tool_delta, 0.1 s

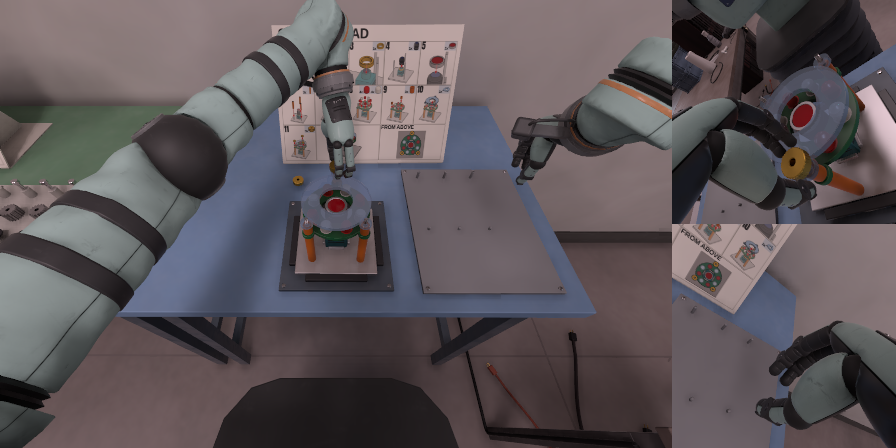R 286 305 316, 0 100 0, 35 0 94, 23, tips 13 22 105, 20 57 105, 5 57 105. L 2 355 382, 0 100 0, -34 0 94, 34, tips 13 -16 105, 20 -63 105, 5 -62 105. Base. Head 0 48. Camera 508, 0 82 57, 100 0 0

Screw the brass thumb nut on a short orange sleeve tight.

R500500500t500500500i500501500m500501500 L501500499500501489501t500501500i500500500m500500500 B500500500 E500500
